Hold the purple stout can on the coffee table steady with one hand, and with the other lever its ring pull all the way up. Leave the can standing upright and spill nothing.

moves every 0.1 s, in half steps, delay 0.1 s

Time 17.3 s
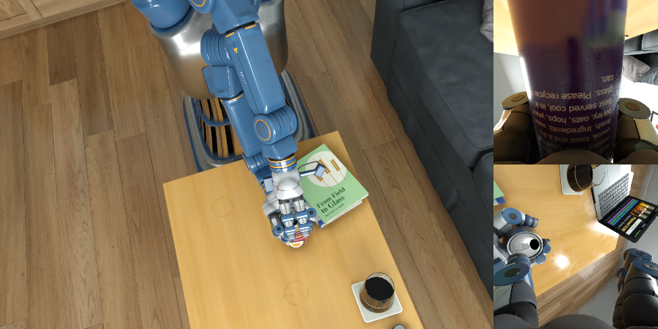C560 R487757359510579439512438422115t500428616i515570617m485570617e457669449 L487791362542518411590500543029t500529614i515474616m485480616e454715450

hold
hold
R497512503
R493522506500502500500 L501518504
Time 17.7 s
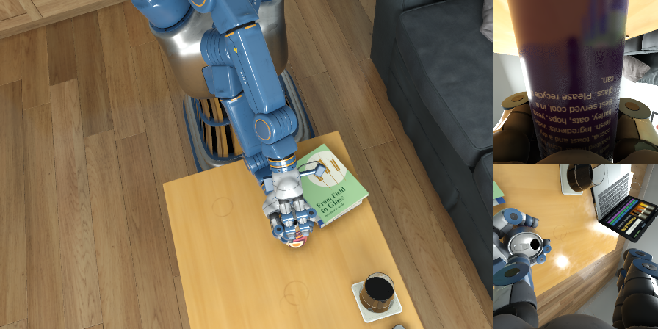C560 R487757359510579439512438422115t500428616i515570617m485570617e457669449 L487791362542519411590500543029t500529614i515474616m484480616e454715450

R497530503
R500532498 Lt500487494i500509496m500511495
R499528496
R501520496
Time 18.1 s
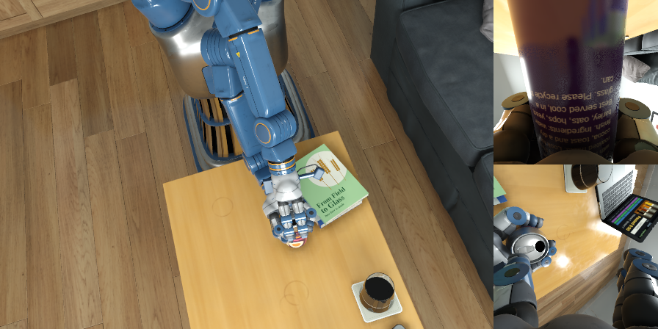C560 R486763360509579439512438422115t500428616i515570617m485570617e458672449 L487791362542519411590500543029t500529614i514474616m484480616e454715450

R502518498
R502514498
R501510496
R501510496
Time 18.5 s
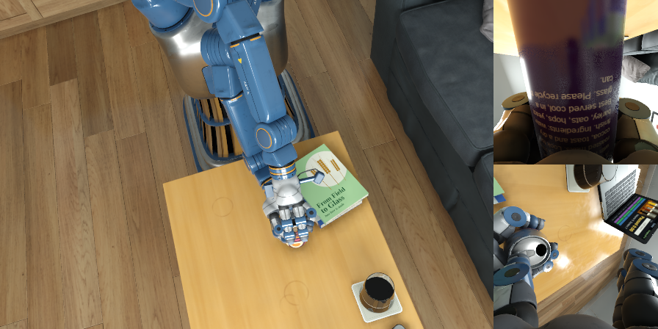C560 R486766359509579439512438422115t500428616i515570617m485570617e458675448 L487791362542519411590500543029t500529614i514474616m484480615e454715450

R501510496
R501510494
R500510490
R499508488
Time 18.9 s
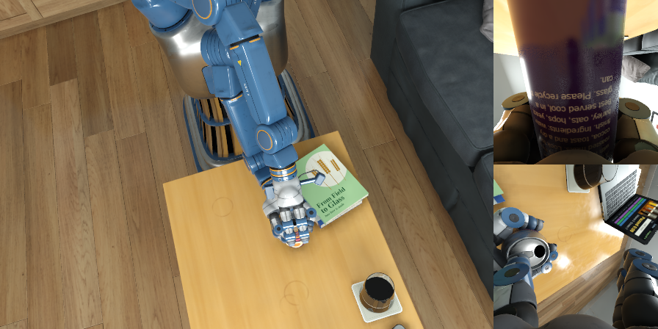C560 R486766358509579440512439422115t500428616i515570617m485570617e458676447 L487791362542519411590500543029t500529614i514474616m484480615e454715450

R502502489498500498500
R502502489496500499500
hold
L501518504
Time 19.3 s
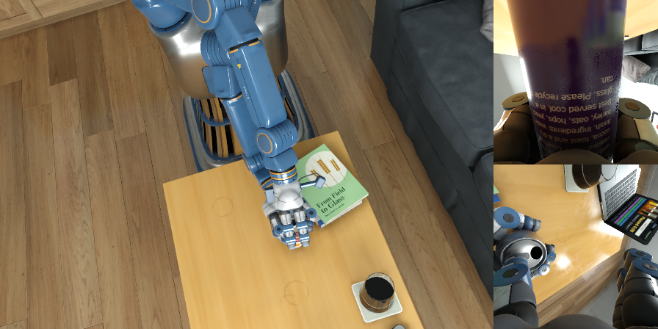C560 R486767357509579439512438422115t500426614i515570617m485570617e457678447 L487791362542519411590500543029t500529614i514474616m484480615e454715450

R501504494t500504502 L501520504
hold
Rt500505503
hold
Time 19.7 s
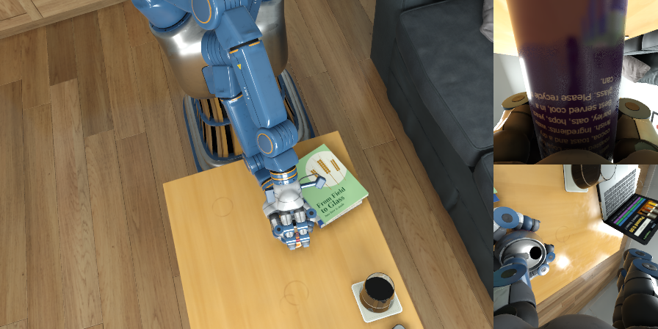C560 R486767357509579439512438422115t500425614i515570617m485570617e457678446 L488791361542519411590500543029t500529614i514474616m484480615e455716450

Rt500506503e510508510
Rt500507503
Rt500507504e513510513
R500500492489500498500
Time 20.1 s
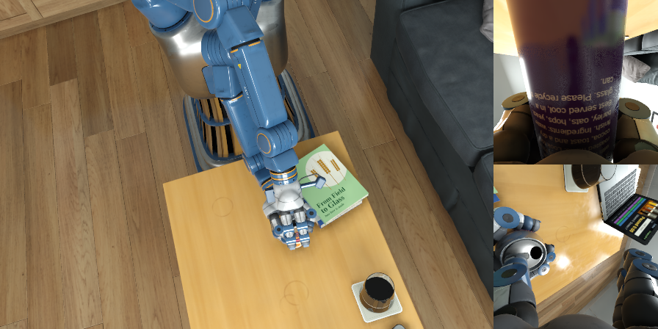C560 R486767357509579439512439422115t500426614i515570617m485570617e458678447 L488791361542519411590500543029t500529614i514474616m484480615e455716450

R500496492483500498500t500507504
R501492496477500497500t500509504
R500490500472500496500t500509505
R499488504472500496500t500510505
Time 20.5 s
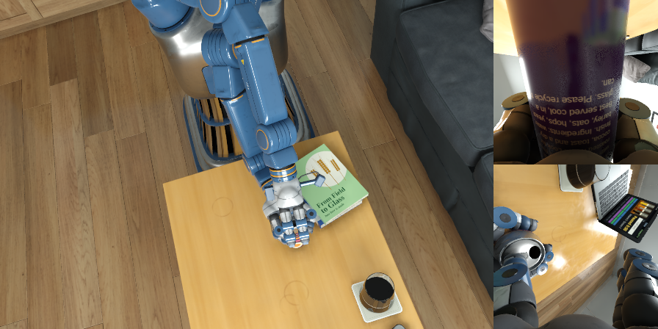C560 R486765357510572432511431429115t500425614i515570617m485570617e463679454 L488791361542519411590500543029t500529614i514474616m484480616e455716450

R497486505472500496500t500511506
R499484504472500496500t500512506
R499480504474500495500
R500478498479500497500t500511505
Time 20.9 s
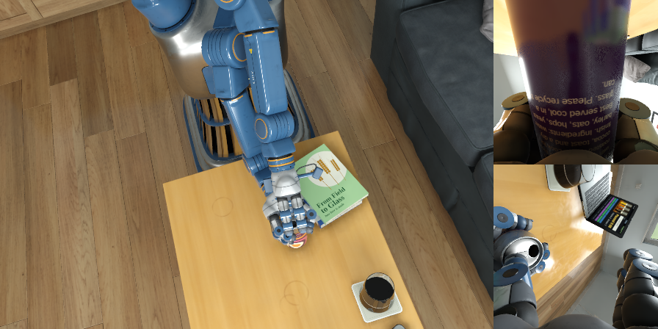C560 R486763360512562422509421439115t500426615i515570617m485570617e469680461 L488791361542519411590500543029t500529614i515474616m484480616e455716450

R503476493485500497500t500511505
R502476489
R503478487t500513506
R503480485
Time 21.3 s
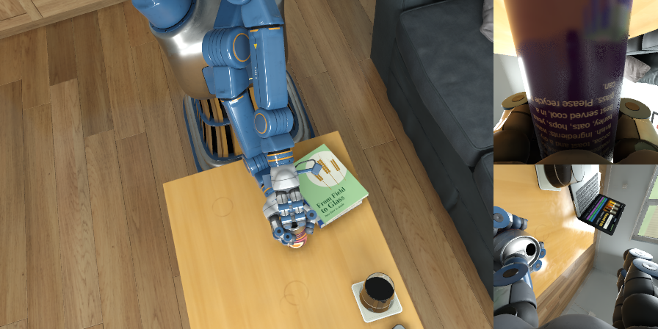C560 R486761361512555417508416446115t500426614i515570617m485570617e471682465 L488791360542519411590500543029t500529614i515474616m484480616e455716450

R502482483t500514506 L499522515
R504486481
R503488479t500514506
R503492479
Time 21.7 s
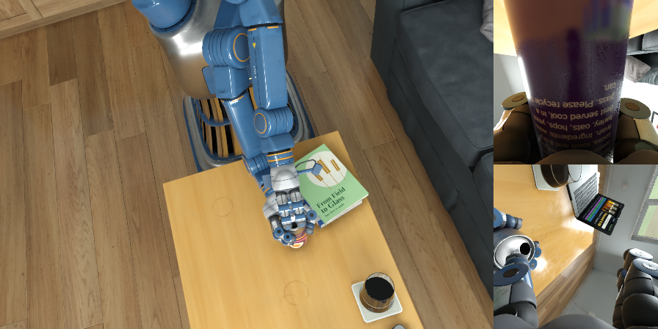C560 R486759359512555418508417445115t500427615i515570617m485570617e471681464 L488791360542519411590500543029t500529614i515474616m484480616e455716450

R503494477
R503496477t500515507 L500524516
R503498477t500516507
R500500490t500517507
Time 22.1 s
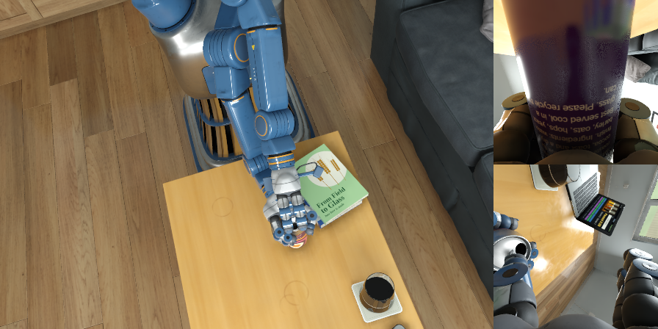C560 R486758357512557418508418444115t500426614i515570617m485570617e469681461 L488791360542519411590500543029t500529614i515474616m484479616e456716450

R498500509t500517507
R494496520 L498524519
R495488524494500499500
R497476523500500500500
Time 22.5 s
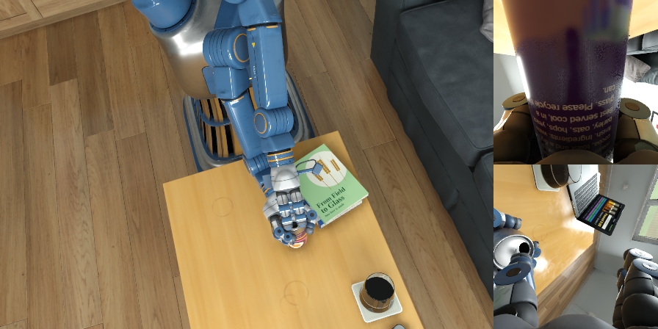C560 R486759360512556418508417445115t500432618i515570617m485570617e471680464 L488791360542518411590500543029t500529614i514474615m483480616e455716450

R497472523504500501500t500495498
R499478513504500501500t500488495
R499492504t500488495
L501520506
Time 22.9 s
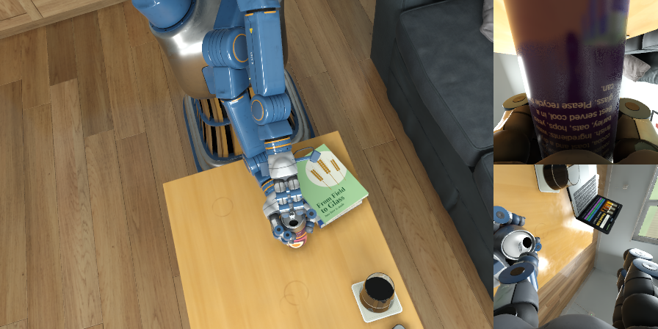C560 R485753365512557419508418444112t500436619i515570617m485570617e470672467 L488791361542517411590500543029t500529614i513474616m482480616e455717450

Rt500496498
hold
hold
hold
